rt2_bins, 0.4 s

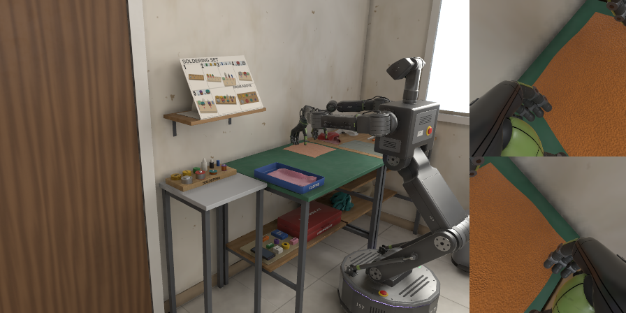R 668 -164 61, -21 -7 -98, 94 26 -22, 61, tips 15 9 125, 21 84 126, 4 84 125, -13 85 122, -28 87 109. L 651 43 64, -20 4 -98, -97 14 20, 60, tips 15 -9 125, 21 -84 125, 4 -84 126, -13 -85 122, -27 -86 109. Base. Camera -853 1781 711, 74 -59 -31, -62 -78 0

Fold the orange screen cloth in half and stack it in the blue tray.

0 131 130 110 128 129 125 94 128 128 128 128 128 128 128 128 128 128 128 128 128 128 128 132 126 110 128 126 128 97 128 128 128 128 128 128 128 128 128 128 128 128 128 128 128 128 128 128
